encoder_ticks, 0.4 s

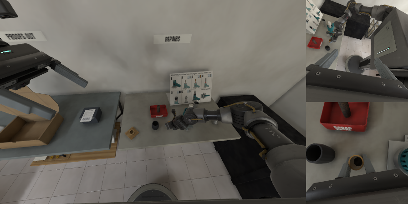R joints 69 27 -110 90 -30 -34 -67, 583 -139 787, 47 21 -85, 41 -91 0, 34. L joints 102 59 -41 132 -66 53 -64, 313 189 1344, -10 -74 -67, -99 1 13, 110. Torso joints 797. Base. Camera 132 -2 1496, 71 -2 -71, -2 -100 0
2835,2358,796,3070,1709,1657,1286,34,3210,2722,1582,3553,1295,2655,1321,110,797,0,0,2048

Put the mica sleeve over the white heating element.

2914,2383,821,3164,1592,1645,1399,0,3212,2721,1582,3552,1295,2656,1322,110,796,0,0,2048
